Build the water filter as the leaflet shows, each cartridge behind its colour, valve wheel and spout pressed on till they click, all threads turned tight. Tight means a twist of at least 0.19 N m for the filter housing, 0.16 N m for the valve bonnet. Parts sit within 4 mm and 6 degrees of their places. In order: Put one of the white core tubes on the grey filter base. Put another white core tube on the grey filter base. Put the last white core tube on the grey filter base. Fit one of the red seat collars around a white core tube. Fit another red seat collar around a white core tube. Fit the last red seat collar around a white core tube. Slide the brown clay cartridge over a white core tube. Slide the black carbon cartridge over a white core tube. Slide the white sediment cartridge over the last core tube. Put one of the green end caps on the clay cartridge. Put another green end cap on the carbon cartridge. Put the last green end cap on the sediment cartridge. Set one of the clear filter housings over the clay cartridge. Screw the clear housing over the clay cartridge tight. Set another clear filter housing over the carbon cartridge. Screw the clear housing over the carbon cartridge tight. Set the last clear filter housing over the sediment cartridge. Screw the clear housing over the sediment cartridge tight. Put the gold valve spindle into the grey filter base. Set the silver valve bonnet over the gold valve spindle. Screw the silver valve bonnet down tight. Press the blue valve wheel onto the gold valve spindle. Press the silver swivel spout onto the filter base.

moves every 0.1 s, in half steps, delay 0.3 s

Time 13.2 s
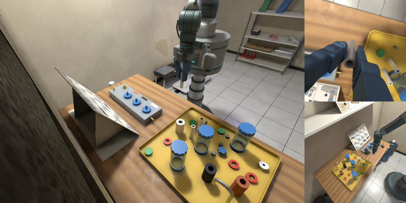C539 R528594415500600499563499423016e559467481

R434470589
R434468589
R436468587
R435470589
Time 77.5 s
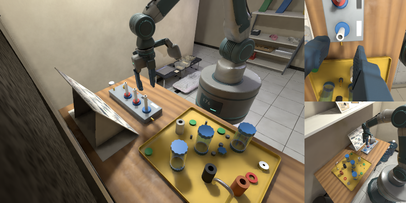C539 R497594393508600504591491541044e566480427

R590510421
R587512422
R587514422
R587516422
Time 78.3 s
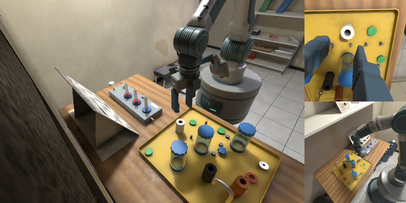C539 R533599360508600505591491541044e579479415

R585522423
R585522423
R587524424
R586526424
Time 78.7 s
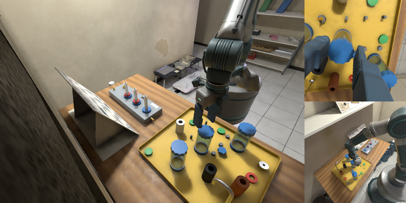C539 R551603344508600505591491541044e583481406

R584532425
R580540428
R574556433
R563572444
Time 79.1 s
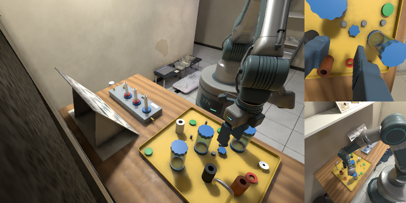C539 R569608328508600505591491541044e588486395

R542582461
R525582478
R510564491
R503544499
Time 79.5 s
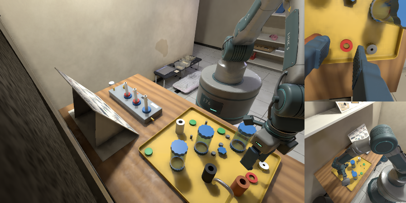C539 R583621315508600505591490541044e592495382

R499520502497500501500
hold
hold
hold
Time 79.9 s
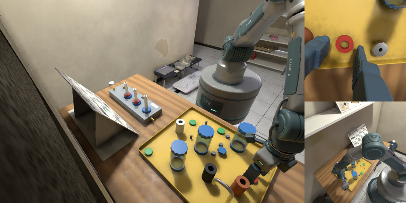C539 R585634313509600505591490541044e592501376

hold
hold
R498498504
R498498506
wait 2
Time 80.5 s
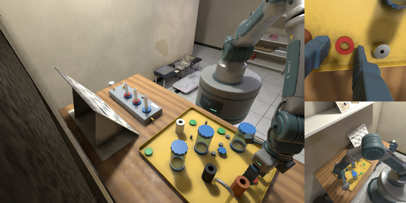C539 R585634313508600504591491541044e592501376

R501496503
hold
R501500503
R499504502
R499508502
R499508502
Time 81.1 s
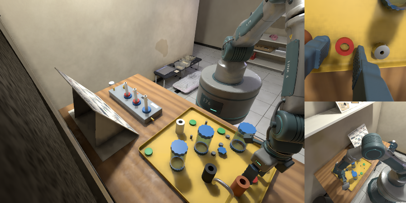C539 R585634313508600504591491541044e592501376

R501510503
R501510503
R501510503
R501508503
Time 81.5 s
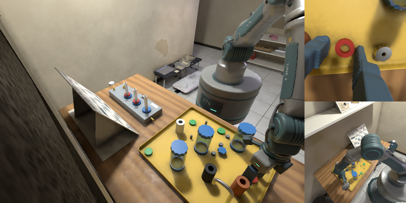C539 R584636313508600504591491541044e591502375

R501508503
R499508502
hold
R501496503
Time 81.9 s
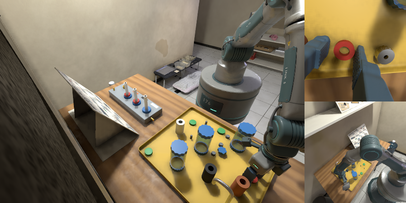C539 R585639313508600504591491541044e591503374

hold
hold
hold
hold
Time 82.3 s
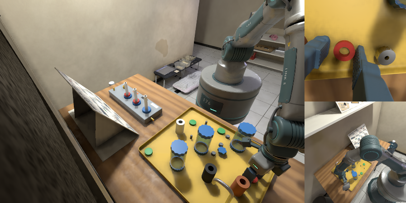C539 R585639313508600504591491541044e591503374

hold
R498498504500500500460
R498498504498500499460
R501498503498500499460
R501498503500500500460
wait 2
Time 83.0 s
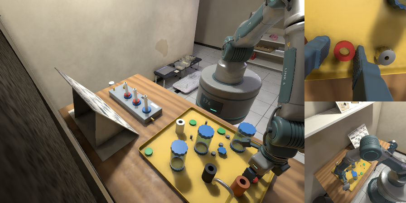C539 R584639313508600503591491541034e591503374

R499490502
R498474504
R495452507
R486430518
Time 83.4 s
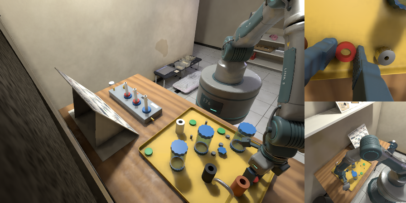C539 R584639313508600504591491541032e591503374

R470416529
R456414542
R443422552
R436432560
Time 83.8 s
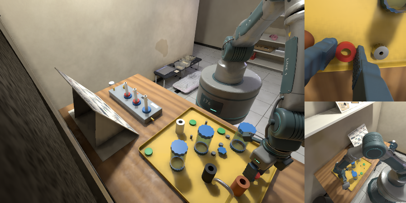C539 R582628315508600503591491541032e591495382

R430440562
R429448565
R425452568
R423456569
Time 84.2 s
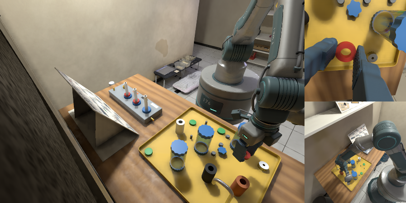C539 R570613326509600503591491541032e587486396

R422460571
R422466571
R420468572
R419474572
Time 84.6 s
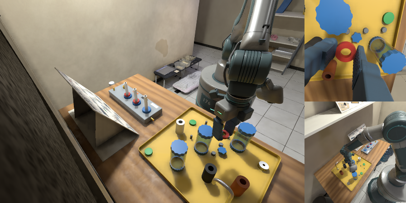C539 R555603339509600503591491541032e583481407

R419478574
R419482574
R417482573
R417484573
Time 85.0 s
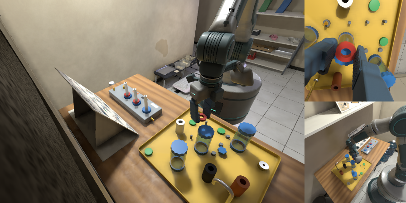C539 R538598354509600503591491541032e580479416

R417486573
R417488573
R417490573
R417492573
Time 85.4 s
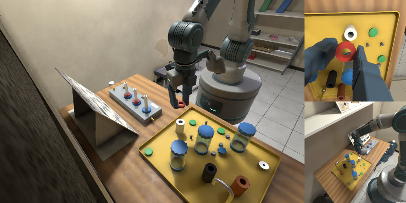C539 R521594369509600503591491541032e575479421

R418498572
R420508572
R426522567
R441538551
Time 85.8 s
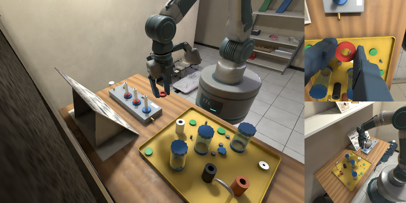C539 R504592384509600503591491541032e567480425

R462548534
R482542516
R495528507
R500512500
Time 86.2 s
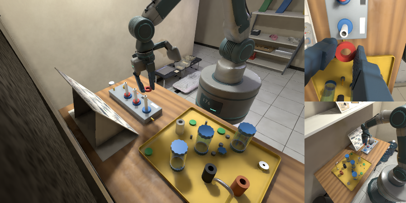C539 R490598396509600503591491541032e558484427

R503502499502500501500
hold
hold
hold
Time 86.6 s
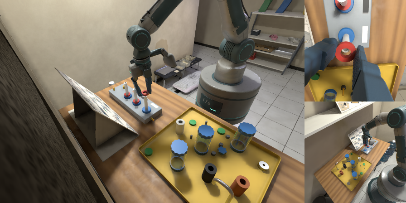C539 R488604397508600503591491541032e556486426

hold
R504498500
hold
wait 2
R503498499
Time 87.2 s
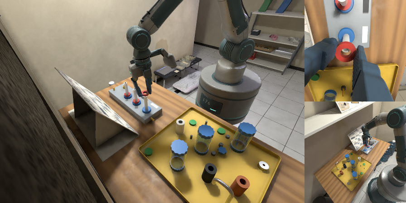C539 R488604397508600504591491541032e556486426

R502502501499500497500
R500506500
R499508502499500497500
R502506501499500497500
R504506502
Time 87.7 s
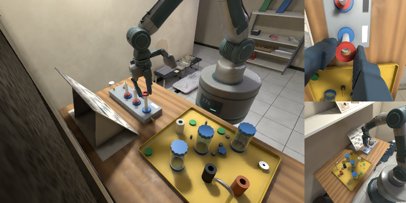C539 R488605397509599504591490541032e555486426

R503506499
R503506499
R502504501
hold
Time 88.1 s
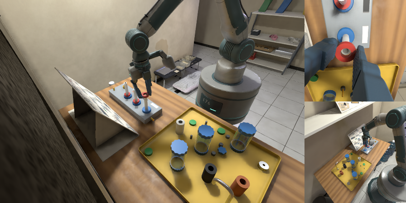C539 R488606397511599503591489541032e553487426

hold
R503498499
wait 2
R502514501
R502536501
R502560501
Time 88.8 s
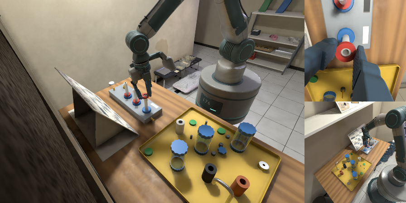C539 R488607397511599503591489541032e553488425

R503572499
R504566500
R504550500
R504530502
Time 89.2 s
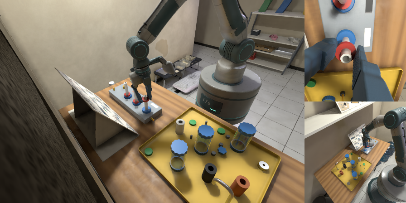C539 R488617397511599503591489541032e547492423

R502516501
R502506501
hold
hold
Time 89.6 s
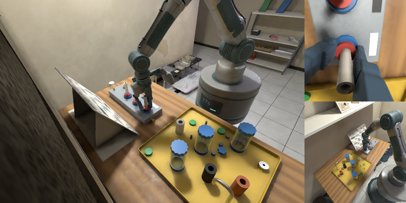C539 R488627397511599503591489541032e544495422

hold
R503498499502500501512
hold
R503498499500500500500
hold
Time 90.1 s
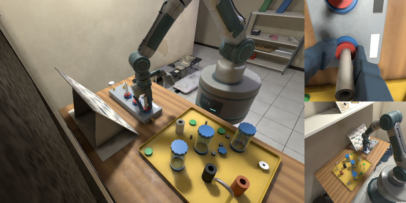C539 R488627397511599503591489541032e544495421

R502496501
hold
hold
hold
